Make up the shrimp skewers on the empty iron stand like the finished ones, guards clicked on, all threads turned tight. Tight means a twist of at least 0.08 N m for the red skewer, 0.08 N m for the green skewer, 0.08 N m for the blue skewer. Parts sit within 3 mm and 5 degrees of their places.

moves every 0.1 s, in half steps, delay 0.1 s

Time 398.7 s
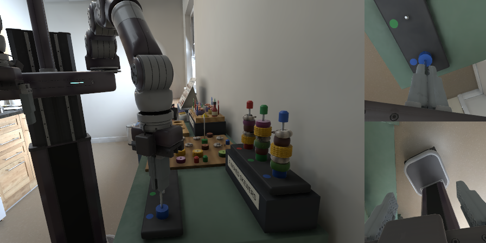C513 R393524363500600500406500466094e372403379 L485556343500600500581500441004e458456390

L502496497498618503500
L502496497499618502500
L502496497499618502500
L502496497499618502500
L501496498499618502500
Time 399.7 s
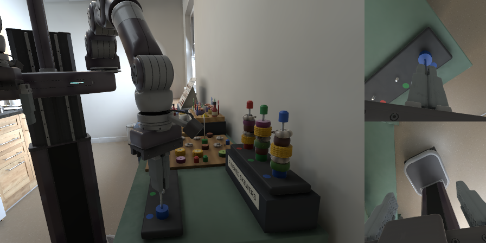C513 R393524363500600500406500466094e372403379 L484556342499600500427500432004e458456390

L501496498499502502535
L501496498497496498500
L504496498491462487500
L503496499485424476500
L499496502483406468500
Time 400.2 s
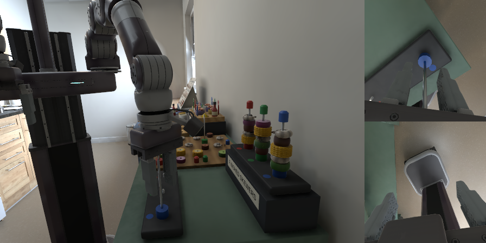C513 R393525362500600500406500466094e372403379 L485556342503600497434500425039e457454390

L498500503486402463500
L496514502494402461500
L499528502500410462500
L502550501502442475500
L501566503502476489500
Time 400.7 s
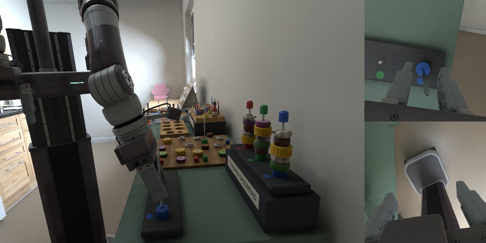C513 R393524363500600500406500466094e372403379 L485560342537593507519500402039e446462385

L500556504
L500534504499500497461
hold
L499504502
L499500497
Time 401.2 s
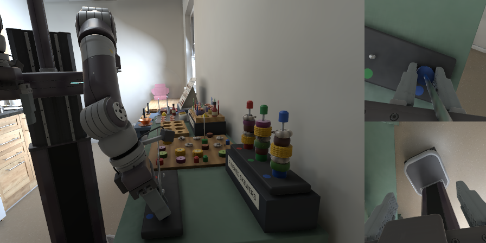C513 R393524363501600499406500466094e372403379 L485570343539591509524500403027e445470385

L499500497499504502500
L499500497499516502500
L499500497499530502500
L499500497499540502500
L499500497499540502500
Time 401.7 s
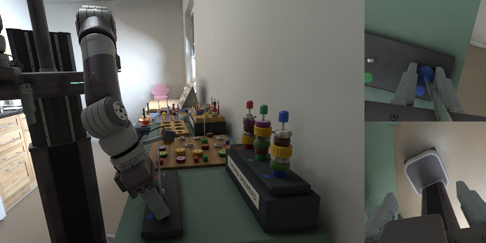C513 R393524363500600500406500466094e372403379 L485570343540592505513500401027e445469385

L498500496499540502500
L498500496500540500500
L498500496499540502500
L497500498499542502500
L497500498497542501500
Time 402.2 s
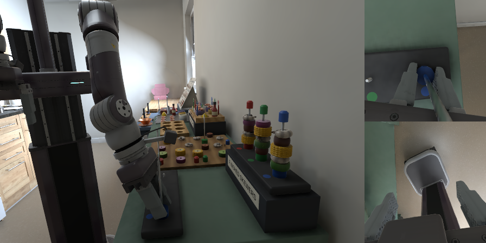C513 R393524363500600500406500466094e372403379 L485570342539592490474500403027e447463388

L497500498497540501500
L497500498499540502500
L497500498500542500500
L497500498500542500500
L497500498499538502500
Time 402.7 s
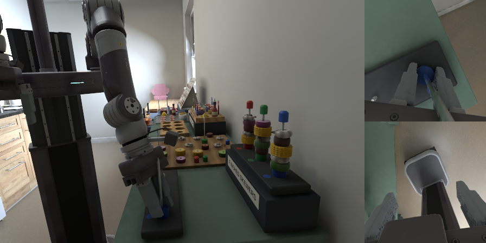C513 R393524363500600500406500466094e372403379 L485570342533591476442500419027e450460391

L497500498499524502500
hold
hold
L497500498500502500512
hold
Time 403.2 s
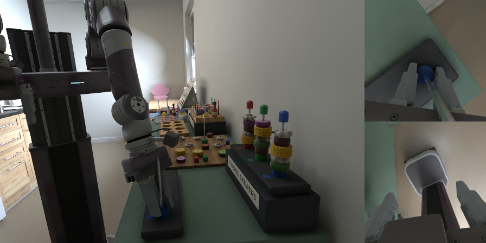C513 R393524363500600500406500466094e372403379 L485570342529592472432499427027e452459392

hold
hold
hold
hold
hold
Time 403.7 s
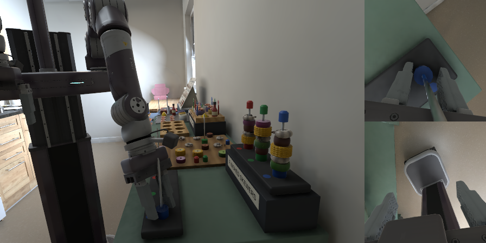C513 R393524363500600500406500466094e372403379 L485570341529592472431499428039e452459391

hold
L491486513500498500500
L484472528500492500500
L479458551502480501500
L480448575502468504491
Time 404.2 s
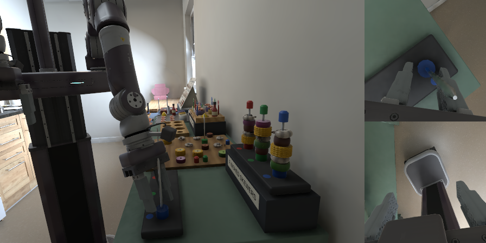C513 R393525363500600500406500466094e372403379 L483566346530592474436499423039e449454395

L492448594506454506500
L506452606506440509500
L517460611506432509500
L525466613505428510500
L532470613505426510500
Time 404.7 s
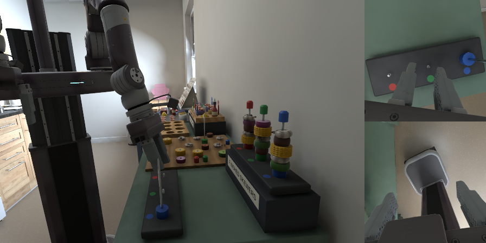C513 R393524363500600500406500466094e372403379 L484555369532594491476498403030e449441403

L536474611502426511500
L537476609501424510500
L537478606501424510500
L538478607500424512500
L538478607498422511500
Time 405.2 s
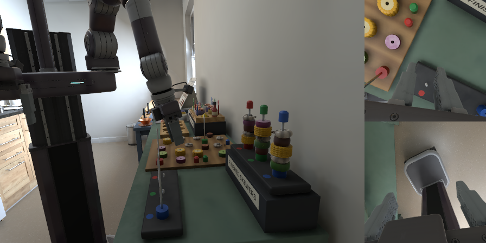C513 R393524363500600500406500466094e372403379 L496548400520598510547499412030e462430416

L539478603495424508500
L539478603496424507500
L537478602494424506500
L538478600492422505500
L538476600492422505500
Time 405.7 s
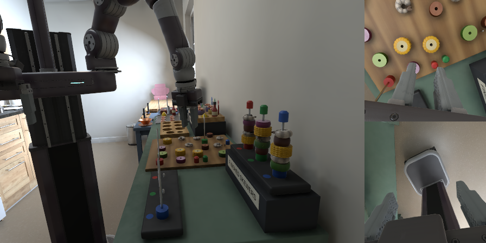C513 R393524363500600500406500466094e372403379 L507543426505599511592500462030e473425433

L538478600492424505500
L540478601492424502500
L541476600491424499500
L541476595492426497500
L537480587493432496500
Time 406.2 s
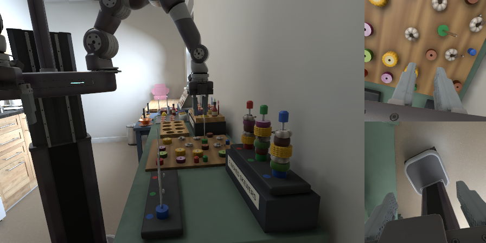C513 R393524363500600500406500466094e372403379 L517538449498600504598501522030e478424449

L528484568495448497500
L519486548497464498500
L508492524500480500500
hold
L497498501
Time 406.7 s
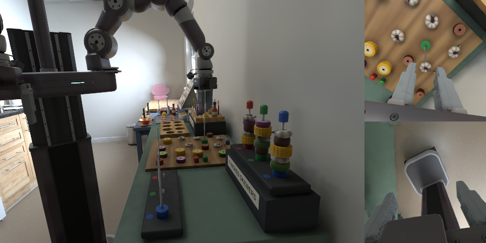C513 R393524363500600499406500466094e372403379 L523535462499600499584501554030e480424460

hold
hold
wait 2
L496498500
hold
hold
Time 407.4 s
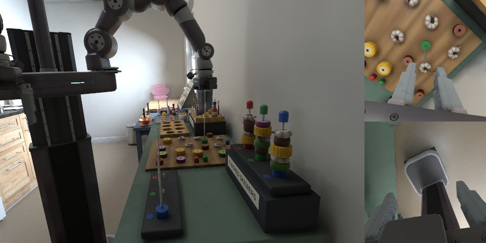C513 R393524363500600499406500466094e372403379 L523535462499600500584501554030e480424460

hold
L493514503499500497500
L492534505
L492562505
L496578502501500498500
L497578501
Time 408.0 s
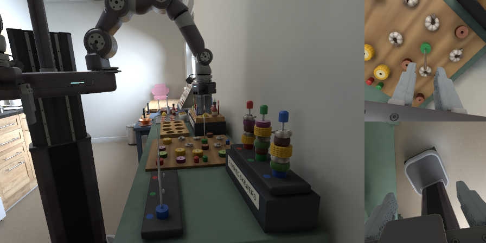C513 R393524363500600499406500466094e372403379 L522545462500600500584501554030e484432461

L497564501
L496542500
L496524500
L497510501
L497502501
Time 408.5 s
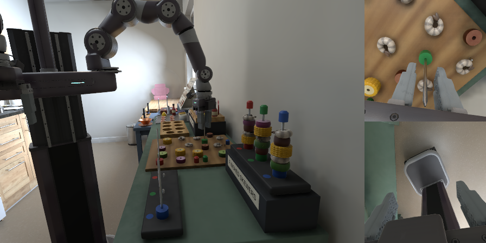C513 R393524363500600499406500466094e372403379 L522558462500600500584500554030e487441461

hold
L497498501500500500470
hold
hold
hold
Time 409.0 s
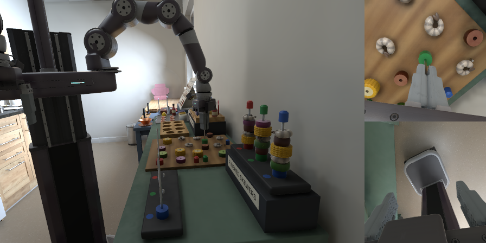C513 R393524363500600499406500466094e372403379 L522559462500600500584500554004e487441461

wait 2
L496480495500494500500
L491464487500484500500
L483452463500462500500
L472452440500440500500
L464460418500424500500
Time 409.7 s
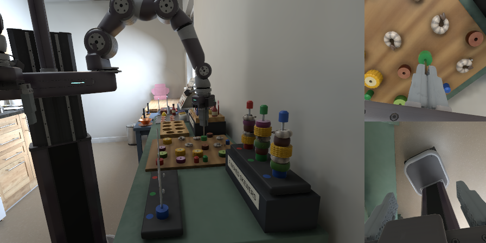C513 R393524363500600499406500466094e372403379 L520552457501600500572499569004e484433456

L459472408499416502500
L456484401499412502500
L456492401497412501500
L457496399498410499500
L456498398498410499500
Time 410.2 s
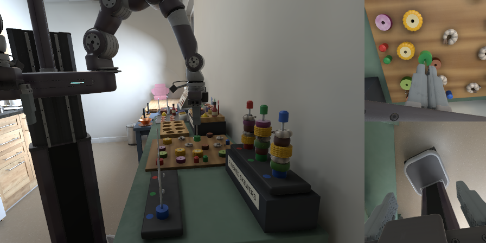C513 R393524363500600499406500466094e372403379 L511547435500600500513500599004e479428443

L455500400499412502500
L455500400497412501500
L457500399498410499500
L457500399498410499500
L457500399499412502500
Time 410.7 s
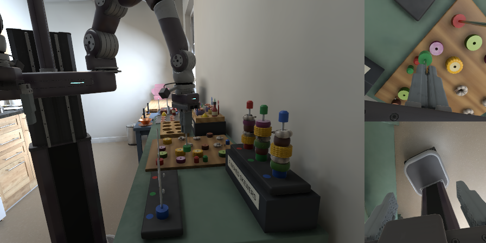C513 R393524363500600499406500466094e372403379 L499547406501600501431500572004e470428422

L457500399497412501500
L457500399498412499500
L458502402498414499500
L460502403498416499500
L463500410498422499500
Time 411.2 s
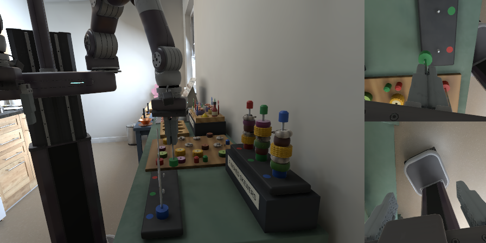C513 R393524363500600499406500466094e372403379 L488547381501600500400501502004e461432408

L470500428497438501500
L478500453497458501500
L489500476500478500500
L495498492500492500500
L499498502
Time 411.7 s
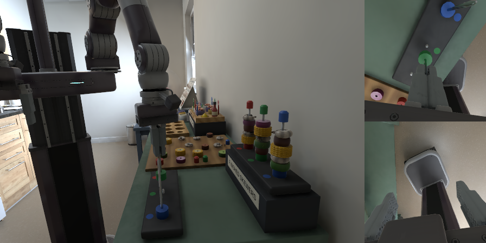C513 R393524363500600500406500466094e372403379 L482548367500600500407500463004e458435402

hold
hold
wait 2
L499500502
hold
L501498503
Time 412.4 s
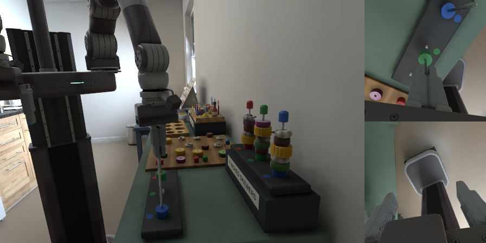C513 R393524363500600500406500466094e372403379 L482548367500600500407500462004e458435402

hold
hold
L499500494
L502504489
L504508486
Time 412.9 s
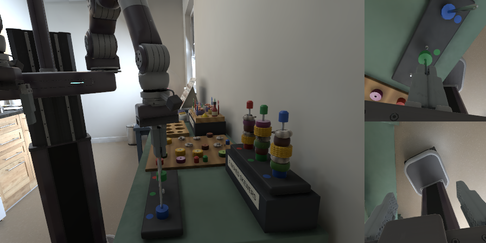C513 R393524363500600500406500466094e372403379 L482548366500600500407500462004e458436402

L504510486
L503514492
L501514498
L499512502
L499512502
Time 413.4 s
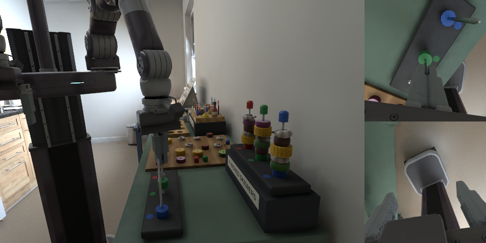C513 R393524363500600500406500466094e372403379 L483552364500600500407500462004e459440400

L497516501
L497516501
L499510502
hold
hold
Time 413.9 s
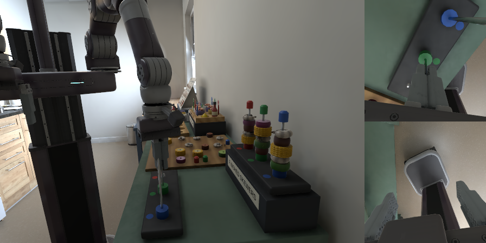C513 R393524363500600500406500466094e372403379 L483555364500600500407500462004e459443399

L500500500500546500500
L502500501500592500500
L502500501499612502500
L502500501499616502500
L502500501500616500500
